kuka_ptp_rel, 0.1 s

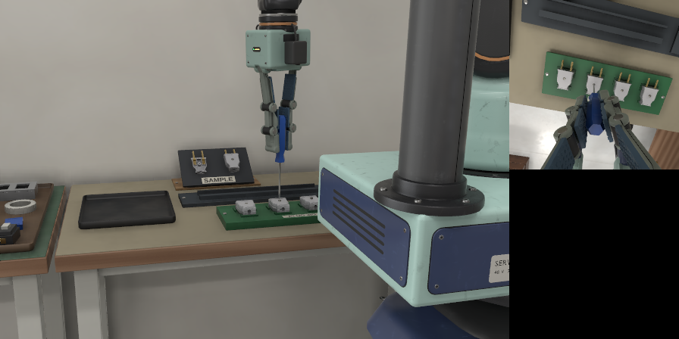R joints -52 25 -41 119 21 44 -29, 423 113 991, 0 -2 -100, 45 -89 2, 17. Torso joints 408. Base. Camera -486 393 1179, 94 -24 -25, -25 -97 1

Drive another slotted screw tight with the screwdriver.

PTP_REL {A1 2.61, A2 -0.90, A3 3.40, A4 0.23, A5 -2.24, A6 -0.79, A7 -10.71}
GRIP(0.0)
